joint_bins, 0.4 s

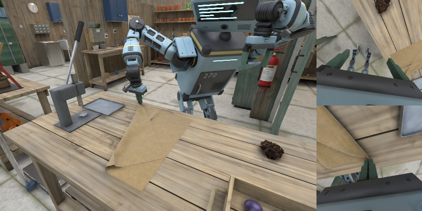R joints 75 139 -92 133 104 -54 30, 82 -524 39, -15 15 -98, -71 -70 0, 2. L joints 151 4 -89 84 121 -96 81, 430 -48 311, 0 0 -100, 0 -100 0, 110. Torso joints 366. Camera 994 -653 464, -86 24 -45, 27 96 -1

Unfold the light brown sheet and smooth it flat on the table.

130 124 112 116 126 136 115 52 128 128 128 128 128 128 128 255 128
